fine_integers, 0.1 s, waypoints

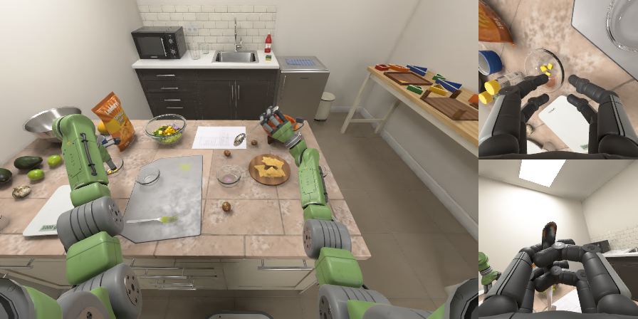R 749 -96 293, 57 65 50, 80 -57 -19, 0, tips 19 15 125, 18 -16 96, -18 -21 97, -18 8 126. L 627 552 104, 28 25 -93, -69 -62 -38, 30, tips 19 23 146, 18 -23 147, -18 -23 147, -18 23 147. Base. Head 0 45. Camera 116 1 647, 71 0 -71, 0 -100 0
74870,-9605,29284,-11779,-3838,-18555,0,1856,1496,12520,1842,-1580,9603,-1842,-2062,9673,-1842,806,12577,62719,55185,10383,-25366,11337,-2206,2998,1858,2279,14641,1842,-2319,14688,-1842,-2293,14655,-1842,2334,14673,0,0,0,4,7804

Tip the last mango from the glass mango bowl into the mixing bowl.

75705,-14830,29844,-12359,-643,-18023,0,1841,2861,11082,1842,-2402,9475,-1842,-2324,9827,-1842,1854,11711,62690,55220,10378,-25412,11315,-2197,3002,1857,2280,14637,1842,-2309,14693,-1842,-2302,14650,-1842,2325,14678,13,30,3,8,7804
